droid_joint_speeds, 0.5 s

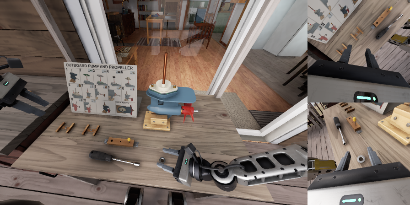R joints 67 48 -130 130 -41 -28 -87, 265 -19 44, 31 81 -50, 93 -36 0, 52. L joints 115 101 -103 109 -75 90 -50, 334 435 233, 17 -30 -94, -87 -50 0, 42. Torso joints 374. Base. Head 5 45. Camera 121 7 509, 71 6 -71, 9 -100 0

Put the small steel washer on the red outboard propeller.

[-0.16, -0.04, 0.06, -0.16, -0.15, 0.03, 0.07, 0.53, 0.00, 0.00, 0.00, 0.00, 0.00, 0.00, 0.00, 0.62, 0.000, 0.000, 0.000, 0.000, 0.00, 0.00]
